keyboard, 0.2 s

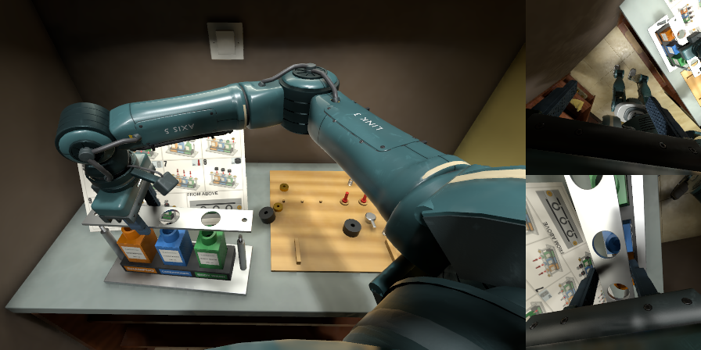R -221 372 304, 0 99 17, -4 17 -98, 49. L -381 8 17, 0 100 0, 82 0 58, 110. Base. Head -35 41. Camera 550, 0 66 75, 100 0 0

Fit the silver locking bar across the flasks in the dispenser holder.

R> a8 f4 s3 e2 x10
